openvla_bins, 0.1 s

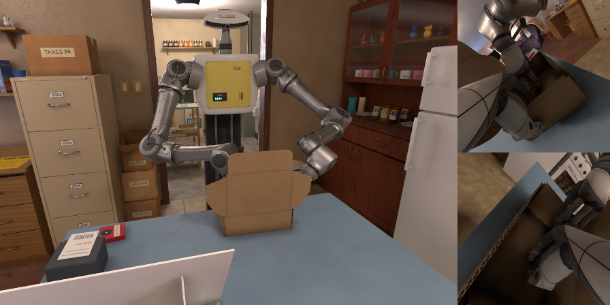R 48 234 956, -18 98 8, 98 17 11, 20, tips 16 32 134, 25 68 134, 7 69 135, -11 70 132. L 195 204 962, -17 98 13, 96 13 23, 35, tips 15 -27 134, 24 -77 135, 7 -78 135, -11 -75 131. Base. Camera 542, -2 -95 -31

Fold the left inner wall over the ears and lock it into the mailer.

128 128 128 128 128 128 90 128 128 128 128 128 128 128 128 128 128 128 128 129 129 128 129 129 125 73 128 127 128 128 128 128 128 129 128 128 129 128 128 128 128
